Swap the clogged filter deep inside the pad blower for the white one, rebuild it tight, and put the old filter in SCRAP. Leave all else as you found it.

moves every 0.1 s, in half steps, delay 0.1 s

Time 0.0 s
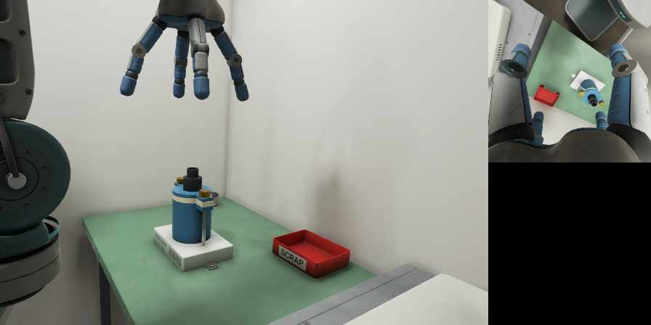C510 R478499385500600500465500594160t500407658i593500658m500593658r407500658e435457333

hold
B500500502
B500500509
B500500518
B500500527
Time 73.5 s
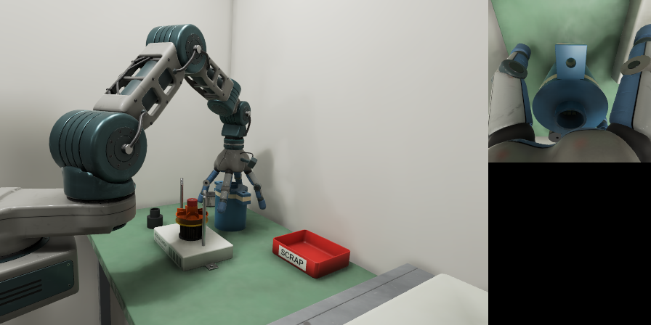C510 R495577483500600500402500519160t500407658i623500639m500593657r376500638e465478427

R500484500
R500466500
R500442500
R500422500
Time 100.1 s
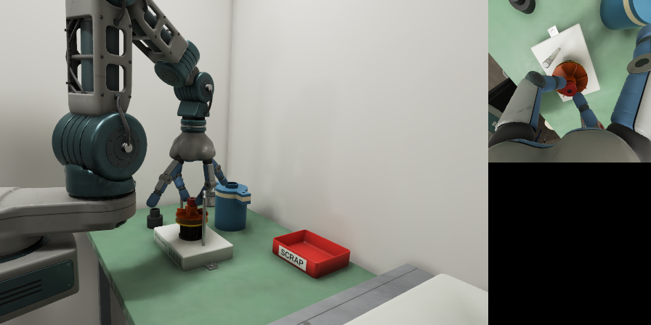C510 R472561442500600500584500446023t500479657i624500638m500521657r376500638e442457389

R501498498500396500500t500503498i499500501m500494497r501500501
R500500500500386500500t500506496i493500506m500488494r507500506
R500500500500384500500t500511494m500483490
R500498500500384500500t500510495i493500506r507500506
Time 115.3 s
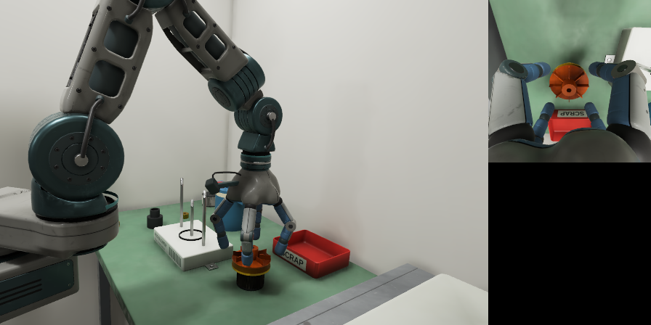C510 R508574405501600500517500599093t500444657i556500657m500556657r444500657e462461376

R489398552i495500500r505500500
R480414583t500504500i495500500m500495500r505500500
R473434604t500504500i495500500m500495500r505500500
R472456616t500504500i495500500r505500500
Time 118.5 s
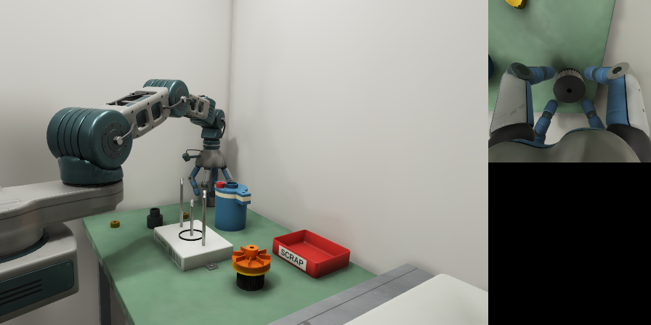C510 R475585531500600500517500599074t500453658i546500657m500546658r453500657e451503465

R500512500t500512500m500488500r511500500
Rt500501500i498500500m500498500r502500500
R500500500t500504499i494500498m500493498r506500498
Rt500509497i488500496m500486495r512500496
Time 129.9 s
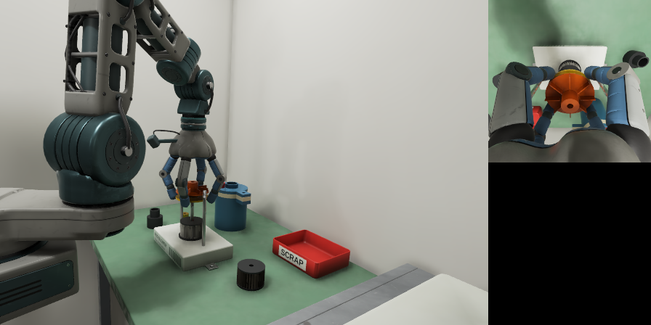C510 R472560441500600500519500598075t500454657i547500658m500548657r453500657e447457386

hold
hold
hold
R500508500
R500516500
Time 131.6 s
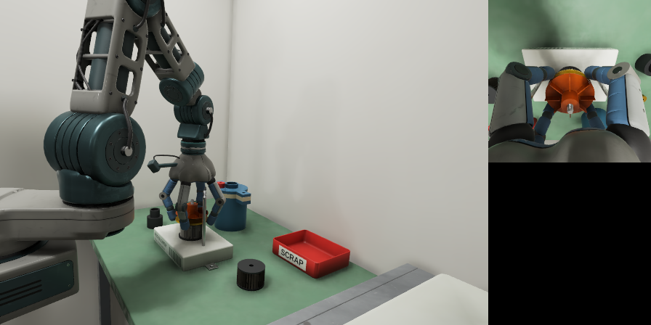C510 R472574441500600500519500598076t500453657i548500657m500548657r453500657e450459394

Rt500495500i505500500m500505500r495500500
Rt500491500i509500500m500509500r491500500
Ri507500500m500506500r493500500
Rt500496501i504500500
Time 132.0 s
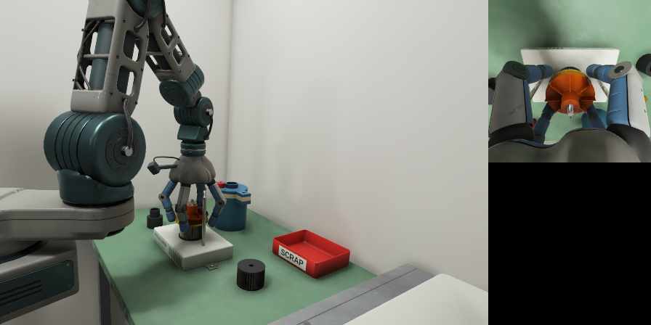C510 R472575441500600500519500598086t500448657i553500658m500553657r448500657e451459395

Rt500498501i503500500m500502500r496500500
Rt500492502i515500501m500509502r483500501
Rt500479503i539500498m500522503r461500498
Rt500472501i551500491m500531501r448500489
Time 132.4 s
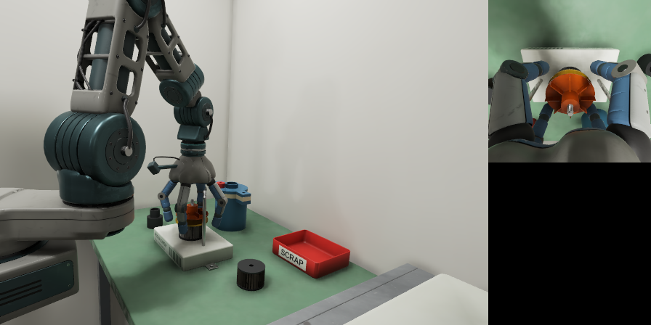C510 R472575441500600500519500598098t500442658i559500658m500558658r440500658e451459395

Rt500474498i551500481m500529498r453500484
Rt500482497i531500484r468500484
Rt500491498i517500488r481500488
Ri508500493r490500492
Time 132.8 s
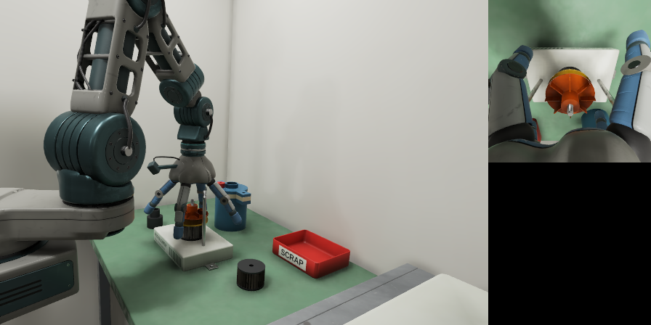C510 R472575441500600500519500598160t500408658i617500644m500592658r383500644e451459395

Ri506500495
R500496500
R500492500
R500484500
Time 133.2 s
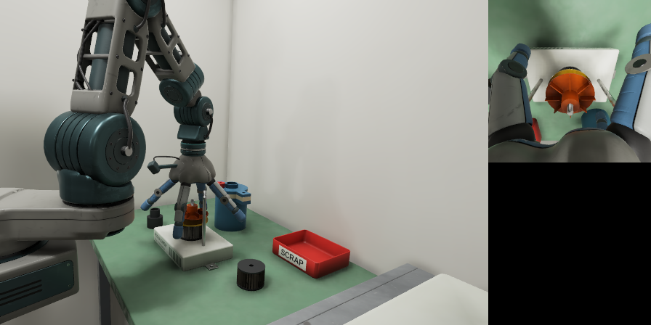C510 R472574441500600500519500598160t500407657i624500638m500593658r376500638e450459394

R500472500
R500460500
R500450500
R500444500
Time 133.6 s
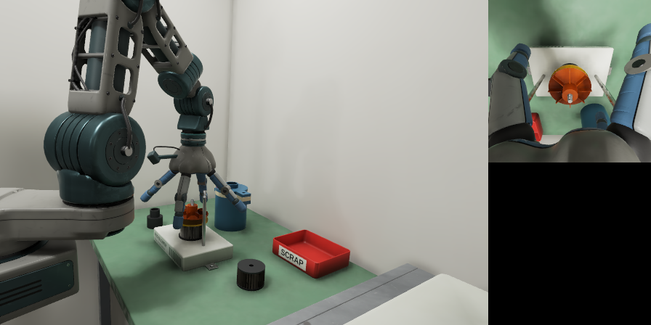C510 R472568441500600500519500598160t500407657i624500638m500593658r376500638e449458391

R500442500
R501444503t500510500m500491500
R504446511500498500500t500512500m500488500
R508450521500494500500t500511500m500489500
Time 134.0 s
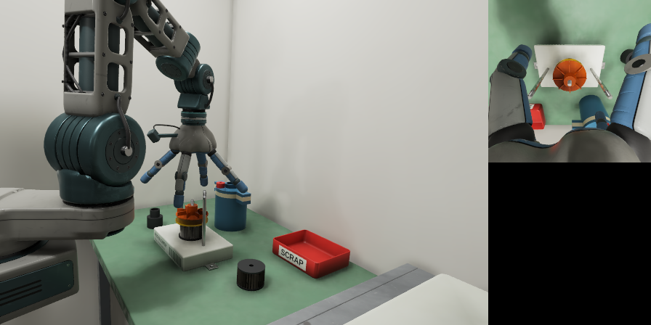C510 R473556442500600500519500598158t500412658i624500638m500589658r376500638e445457384

R513460536498490499500t500511499m500490499
R516472548498488499500t500511500m500489500
R522484561500484500500t500511500m500489500
R527492568500482500500t500512500m500488500
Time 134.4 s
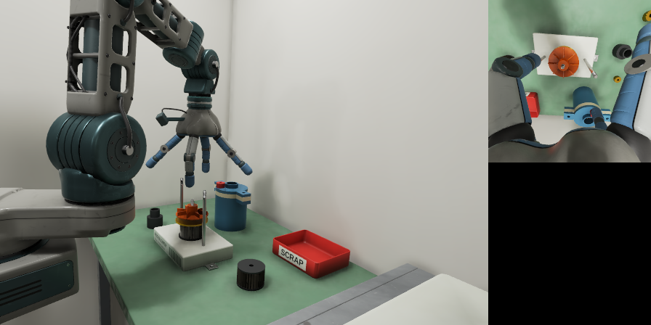C510 R475548450500600500511500599130t500427657i624500638m500575658r376500638e446457388

R528502571500480500500t500512500m500489500
R528510573500480500500t500512500m500489500
R526514572501480498500t500512500m500489500
R527516570501482498500t500512500m500489500
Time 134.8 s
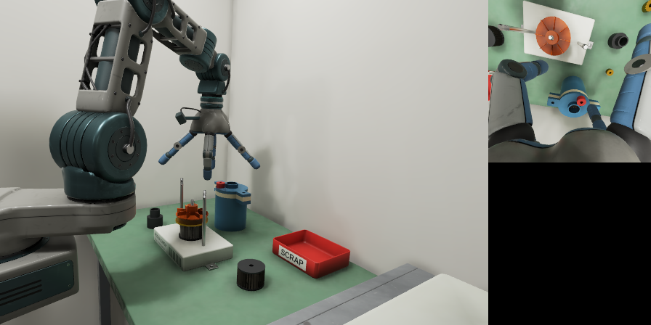C510 R481548465499600499496501600102t500441658i624500638m500563658r376500638e451460402

R524518565503484499500t500512500m500488500
R521520557503484499500t500512500m500488500
R518520545503488499500t500512500m500488500
R512518533501492498500t500512500m500487500
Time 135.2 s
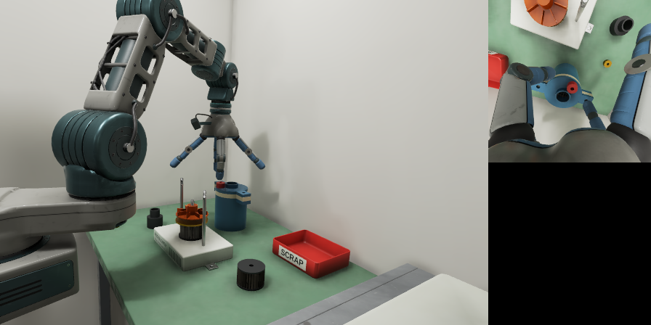C510 R485552477500600500485500599078t500454658i624500638m500551658r376500638e455465415

R506516518t500512500m500487500
R501512507500498500500t500507500m500487500
Rt500506500m500488500
Rt500504500m500494500
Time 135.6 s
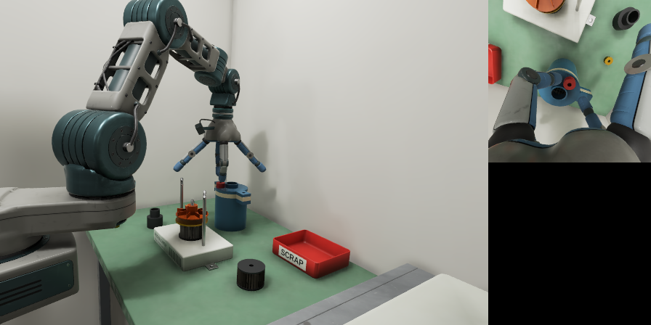C510 R487555482500600500481500598047t500469658i624500638m500534658r376500638e457467421

Rt500502499m500497499
Rt500501500m500498500
R500504500
R500514500
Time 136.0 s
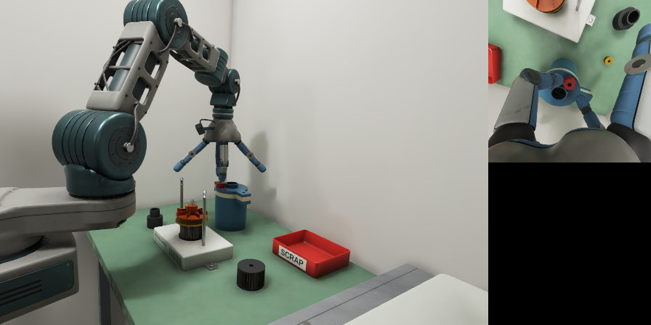C510 R487555482500600500481500598039t500472657i624500638m500529658r376500638e457467421

R500520500m500499500
R500522500
R500518500t500510500m500490500e507508499
R500512500t500503499i499500501m500495498
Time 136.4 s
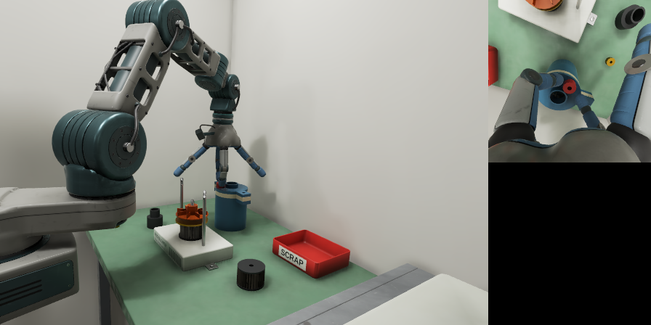C510 R487560482500600500481500598037t500472658i624500638m500528658r376500638e457468421

R501506498t500503500i500500501m500497500
Rt500505500m500494500
Rt500504500m500496500
R500500500t500505500m500495500
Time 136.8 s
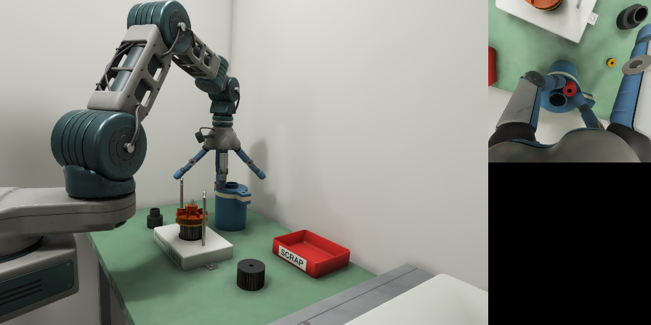C510 R487561482500600500481500598026t500477658i624500638m500522657r376500638e458469421

Rt500503498m500495497
R500496500t500508496i497500503m500488494r503500503
R500484500t500512494i493500506m500482490r507500506
R499470497i493500506r507500506
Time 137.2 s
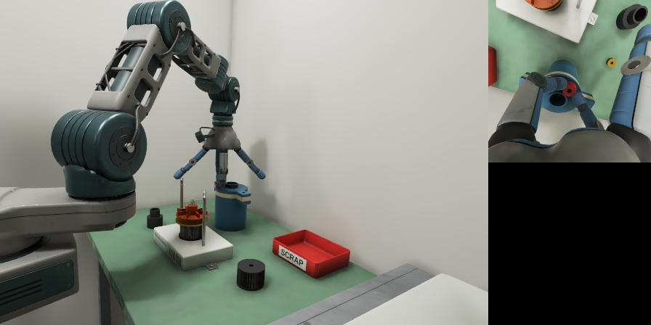C510 R487560482500600500481500598019t500481657i623500639m500519657r377500639e458469421

R495456487i493500506r507500506
R488452467500498500500i493500505r507500505
R477462436500494500500i493500505r507500505
R468476412500492500500i493500505r507500505
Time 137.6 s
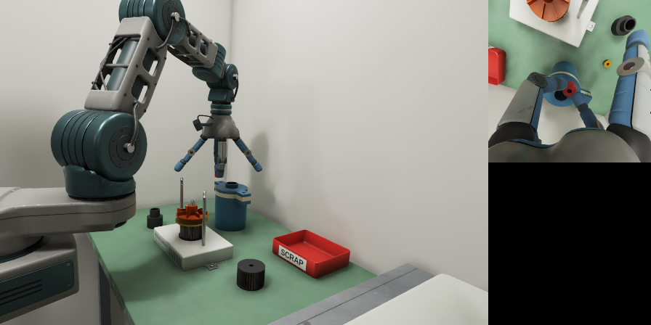C510 R485552477500600500480500598018t500482657i614500647m500519657r386500647e456466416

R462488401500492500500i493500505r507500505
R460498396499492502500i493500505r507500505
R460508396499492502500i496500502r504500502
R463516404499492502500i500500499r499500500
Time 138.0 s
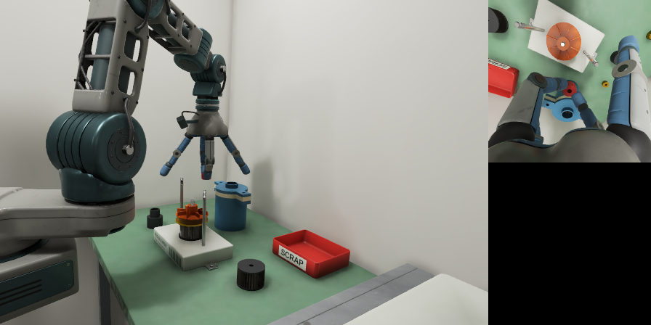C510 R478550456500600501475499597018t500482657i606500652m500519657r394500652e450459397

R471526425497494501500i504500498r496500498
R480532450497496501500
R491532476
R497526492
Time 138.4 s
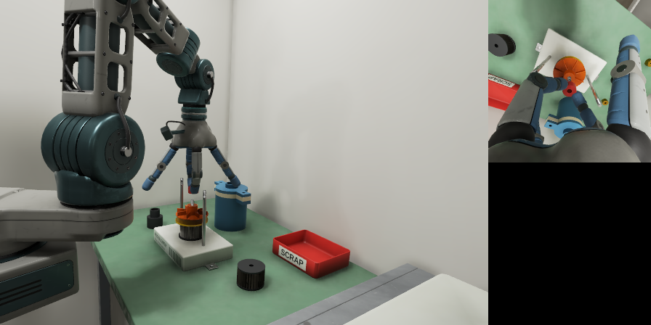C510 R472555442500600500471500596018t500482657i609500651m500519657r391500651e446457383

R500522500
R501516503
R500508500
R500502500
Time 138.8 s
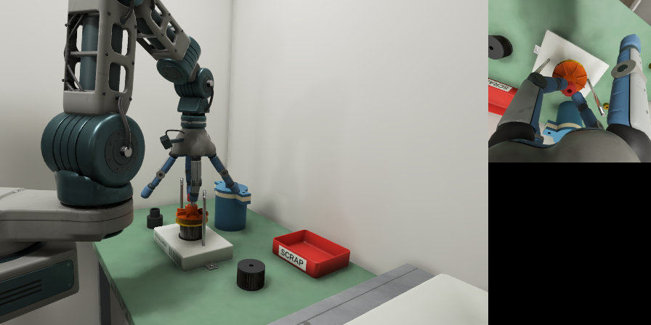C510 R472559442500600500471500596018t500482657i609500650m500518657r391500650e447457385

hold
hold
R500508500
R498514499500504500500
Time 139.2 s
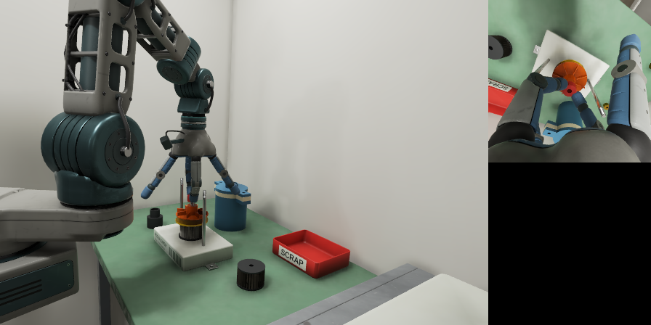C510 R472559442500600500471500596018t500482657i609500650m500518657r391500650e447457385

R500510500500524500500
R500502500500550500500
R500502500500580500500
R500502500500602500500
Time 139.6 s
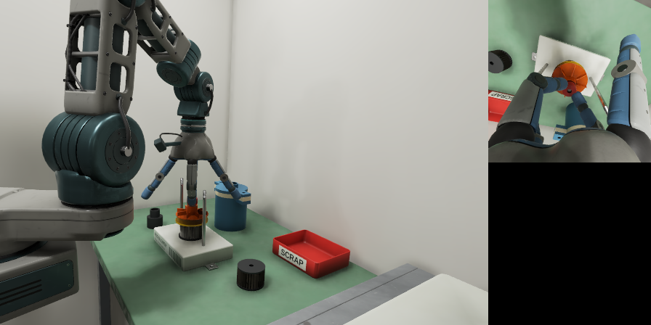C510 R472561441500600500496500600018t500482657i609500650m500518657r391500650e447457386

R500500500500614500500
R500502500500616500500e499500502
R500502500500616500500
R500500500500616500500
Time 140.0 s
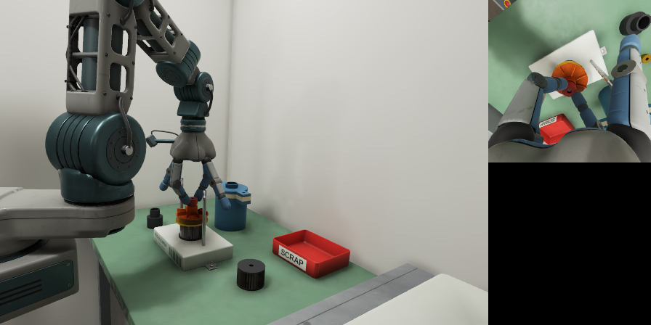C510 R472561442500600500570500571018t500482657i609500650m500518657r391500650e446457387

R500502500500616500500
R500502500500616500500
R500500500500616500500
R500502500500612500500t500508496m500487494
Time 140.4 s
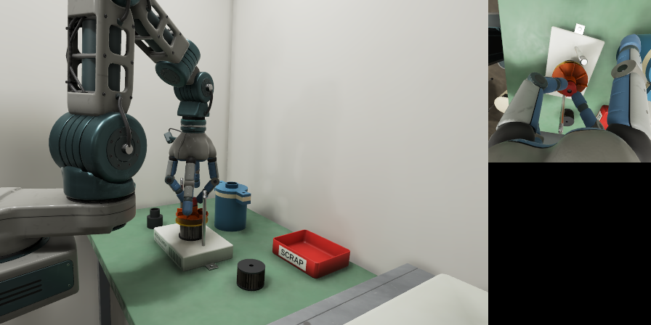C510 R472561442500600500600500505018t500482657i609500650m500518657r391500650e444457388

R500502500500592500500t500503499m500496498
R500500500500564500500t500499500m500501500
R500500500500514500500t500497500m500503500
R501502498500464500500t500495500m500504500e510500491
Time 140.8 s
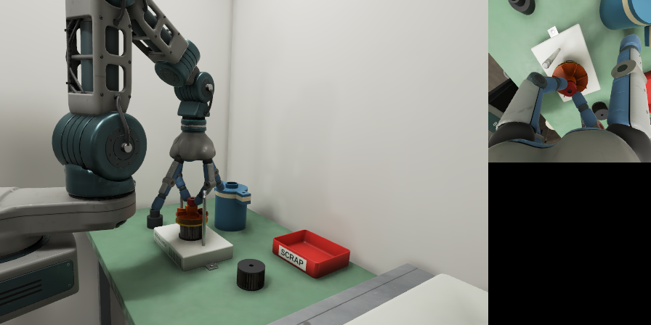C510 R472561442500600500581500441020t500481657i609500650m500520657r391500650e442457389

R501502498500422500500t500491500i507500495m500508500r493500495
R500500500500396500500t500493500
R499498502500386500500m500504500
R499498502502384501500i506500495r494500495
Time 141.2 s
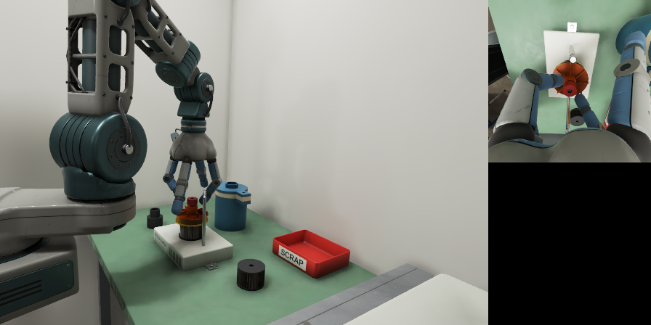C510 R472562441500600500599500486034t500473657i613500647m500526657r387500647e444457388

R501500498500384500500i506500495r494500495
R500500500500386500500i506500495r494500495
R499500502500386500500t500500501i505500495r495500495
R500500500500384500500t500504501i504500496m500495501r496500496
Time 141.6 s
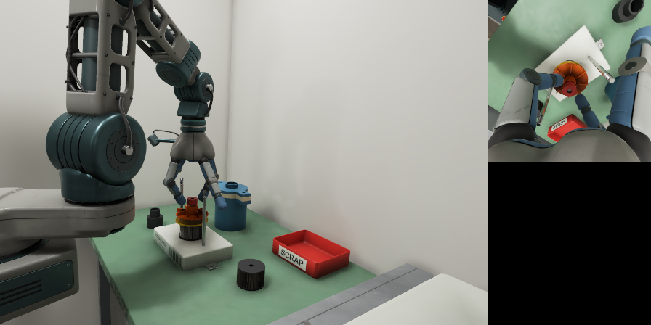C510 R472561442500600500569500572037t500472657i621500641m500528657r379500641e446457387

R501500498500384500500t500511500m500489500
R500500500500390500500t500502499i501500499m500497499
R500500500500408500500t500507497i497500503m500490496r502500501
R500500500500436500500t500501499i501500500m500498499r500500499
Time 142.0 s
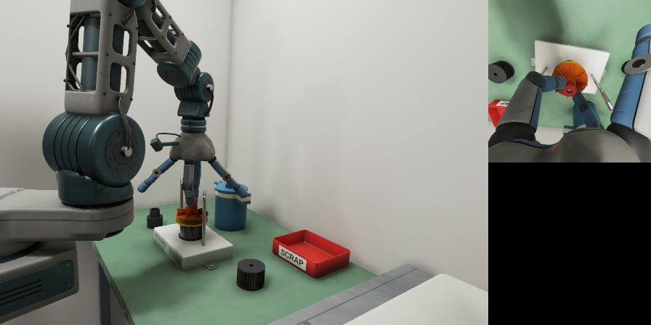C510 R472562441500600500495500600024t500478657i624500638m500521657r376500638e447458386

R500500500500488500500t500507498i498500502m500491497r502500501
R500500500500538500500t500509497i496500503m500486494r505500504
R500500500500578500500t500511496i493500506m500483492
R500500500500602500500i493500505r506500505
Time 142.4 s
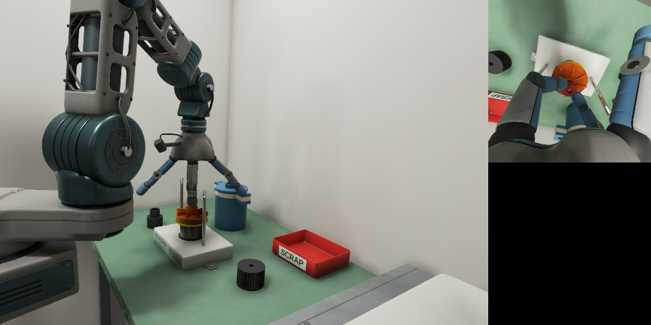C510 R472562441500600500496500600018t500481656i620500641m500518656r380500641e447458386

R500500500500614500500i493500505r507500505e499500502
R500500500500616500500i493500505r507500505
R500500500500616500500i493500505r507500505
R500500500500616500500i493500505r507500504
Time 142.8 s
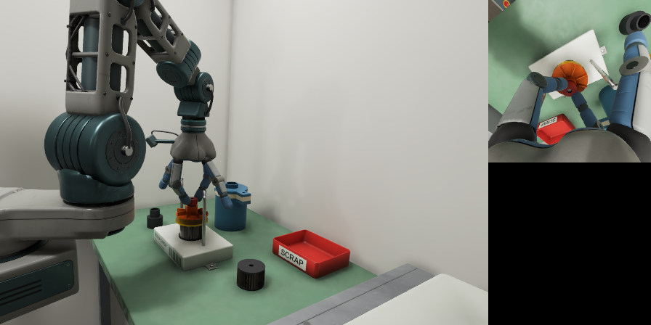C510 R472561441500600500563500578018t500482656i613500647m500518656r386500646e446457386

R500500500500616500500i493500505r507500504
R500500500500616500500t500509495i493500504r506500504
R500500500500614500500
R500500500500610500500t500507497i499500500m500488494
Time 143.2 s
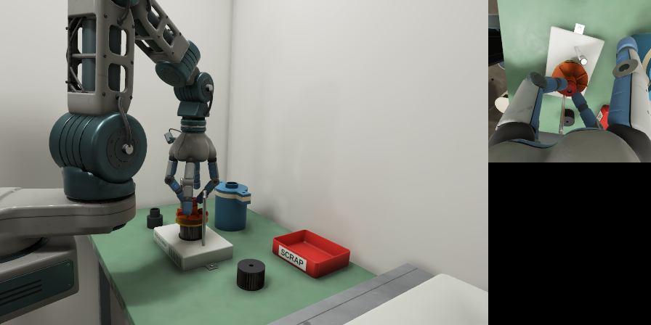C510 R472562441500600500600500494018t500482656i604500653m500518656r395500651e444457388

R500500500500592500500t500502499i502500499m500496498r499500499e497500503
R500500500500564500500t500499500i503500498m500501500r498500498
R500500500500512500500t500497500m500503500
R500500500500464500500t500495500m500505500
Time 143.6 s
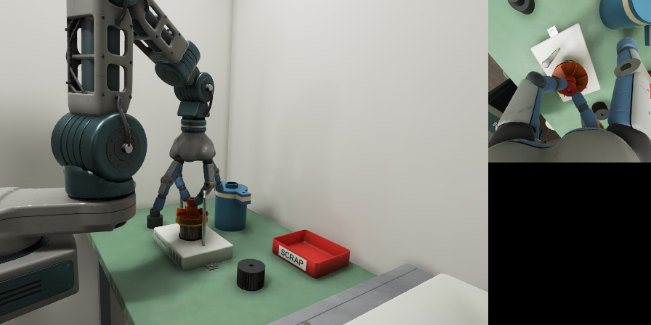C510 R472562441500600500581500441021t500480656i605500652m500520657r394500651e443457389

R500500500500422500500t500492500i509500494m500508500r492500495
R500500500500398500500t500494501i514500491r488500493
R500500500500386500500i515500489m500504501r490500494
R500500500500384500500i511500491r490500492
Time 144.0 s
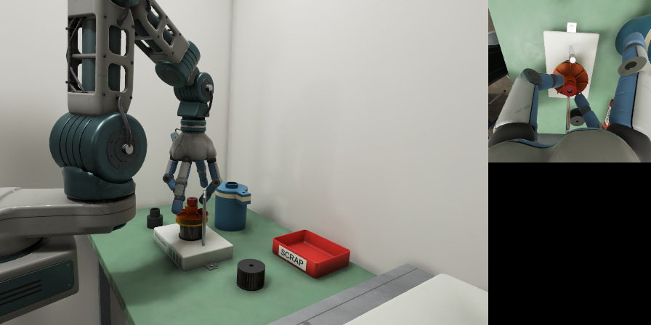C510 R472562441500600500600500496035t500473657i615500646m500527657r385500646e444457388

R500500500500384500500r493500494
R500500500500386500500i504500497r494500495
R500500500500386500500
R500500500500384500500t500505500m500494500
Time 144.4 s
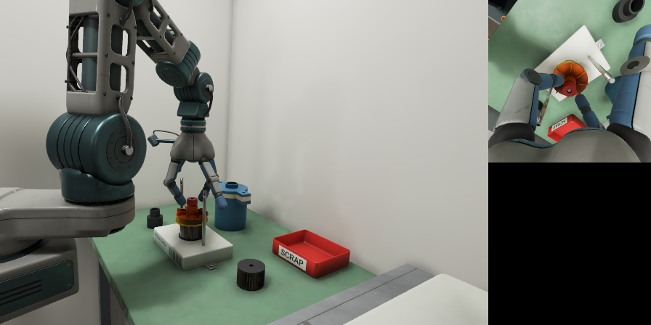C510 R472562442500600500569500572036t500472657i623500639m500528658r377500639e446457387

R500500500500384500500t500502500i501500499m500498499
R500500500500388500500t500505498i499500501m500492497r502500502
R500500500500408500500t500505500i501500499m500495500r499500500
R500500500500438500500t500504501m500497501
